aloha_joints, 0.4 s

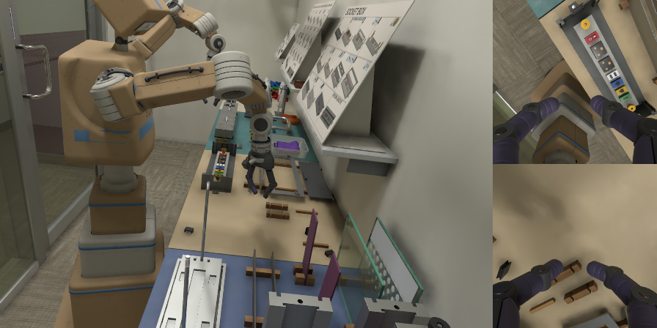R joints 115 26 -126 97 -61 11 33, 451 -254 119, 12 -2 -99, -59 80 -9, 24, tips 0 -21 146, 0 20 147. L joints 142 29 -118 113 -73 39 -57, 351 233 281, 0 0 -100, 70 -71 0, 32, tips 0 24 146, 0 -24 147. Torso joints 472. Base. Camera 116 -1142 627, 27 87 -40, 96 -24 12
[2.475, 0.511, -2.063, 1.966, -1.266, 0.680, -0.990, 0.25, 0.000, 0.024, 0.146, 0.000, -0.024, 0.147, 2.012, 0.446, -2.193, 1.694, -1.073, 0.190, 0.579, 0.19, 0.000, -0.021, 0.146, 0.000, 0.020, 0.147, 0.472, 0.000, 0.000, 0.000]

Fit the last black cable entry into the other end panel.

[2.475, 0.512, -2.063, 1.967, -1.266, 0.680, -0.990, 0.25, 0.000, 0.025, 0.146, 0.000, -0.024, 0.147, 2.012, 0.445, -2.193, 1.695, -1.074, 0.190, 0.580, 0.19, 0.000, -0.021, 0.146, 0.000, 0.020, 0.147, 0.472, -0.001, -0.016, 0.000]
